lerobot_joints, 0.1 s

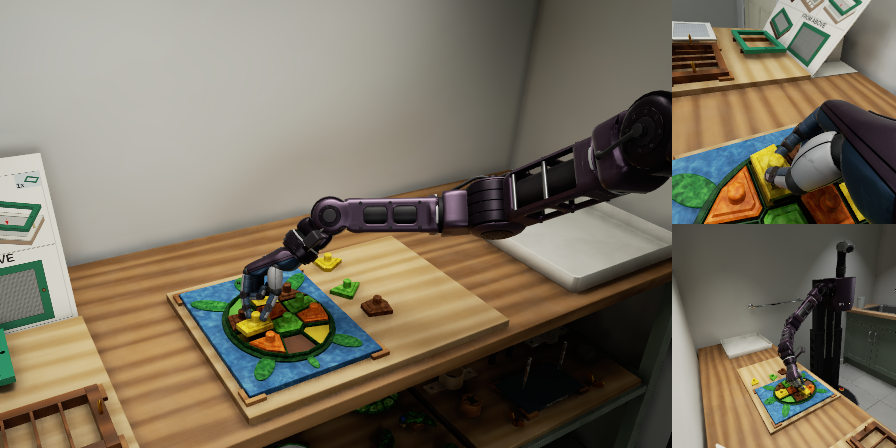R joints 10 49 5 63 73 -44 8, 498 -484 74, 27 44 -85, 84 -54 -1, 4, tips 13 27 105, 13 51 106, 5 37 59, -8 34 52, -18 33 47. Torso joints 768. Base. Camera 684 374 679, -31 -84 -45, -94 33 4
{"j1.pos": 9.8, "j2.pos": 48.9, "j3.pos": 4.7, "j4.pos": 62.8, "j5.pos": 73.4, "j6.pos": -44.2, "j7.pos": 7.6, "grip.pos": 5, "thumb_x.pos": 12.6, "thumb_y.pos": 27.3, "thumb_z.pos": 104.8, "index_x.pos": 13.1, "index_y.pos": 51.1, "index_z.pos": 105.9, "middle_x.pos": 5.5, "middle_y.pos": 36.6, "middle_z.pos": 58.5, "ring_x.pos": -8.5, "ring_y.pos": 33.6, "ring_z.pos": 51.8, "little_x.pos": -18.0, "little_y.pos": 32.9, "little_z.pos": 46.6, "t1.pos": 768.2, "forward.pos": 0.0, "left.pos": 0.0, "turn_left.pos": 0.0}

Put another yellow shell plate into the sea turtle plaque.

{"j1.pos": 10.4, "j2.pos": 48.5, "j3.pos": 4.5, "j4.pos": 61.9, "j5.pos": 73.7, "j6.pos": -44.1, "j7.pos": 6.2, "grip.pos": 0, "thumb_x.pos": 12.9, "thumb_y.pos": 32.9, "thumb_z.pos": 103.3, "index_x.pos": 13.8, "index_y.pos": 45.9, "index_z.pos": 104.4, "middle_x.pos": 5.4, "middle_y.pos": 36.4, "middle_z.pos": 58.7, "ring_x.pos": -8.6, "ring_y.pos": 33.8, "ring_z.pos": 51.7, "little_x.pos": -17.8, "little_y.pos": 32.9, "little_z.pos": 46.5, "t1.pos": 768.3, "forward.pos": 0.0, "left.pos": -0.1, "turn_left.pos": 0.0}
